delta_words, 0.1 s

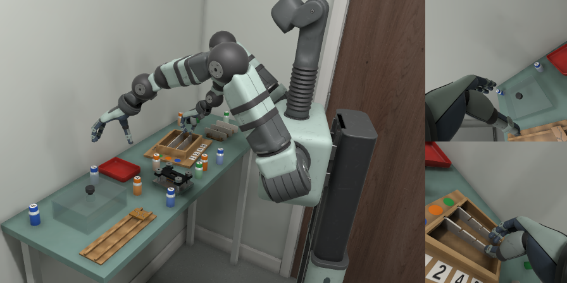R -46 738 1550, -4 100 3, -85 -5 52, 14, tips 12 26 105, 20 52 105, 5 53 105, -9 34 52. L -245 554 1078, 0 100 0, 99 0 -15, 81, tips 13 10 103, 18 -89 104, 3 -89 105, -11 -90 102. Base. Camera 825, 3 45 89, 100 -8 0

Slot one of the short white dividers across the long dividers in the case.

R right 18 up 7 away 23 tipaway 1 cw 10 open 1t500500500i500500500m500500500r500499502 L right 0 tipaway 0
